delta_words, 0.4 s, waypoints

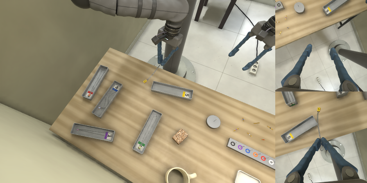R 72 681 473, -18 96 -23, -78 0 62, 1. L 405 637 435, -31 93 -17, -48 0 88, 70. Camera 772, -6 90 42, 100 7 0

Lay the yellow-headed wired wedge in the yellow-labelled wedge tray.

R right 43 up 6 near 62 tipaway 1 cw 30 tipright 2 close 1 L tipaway 0
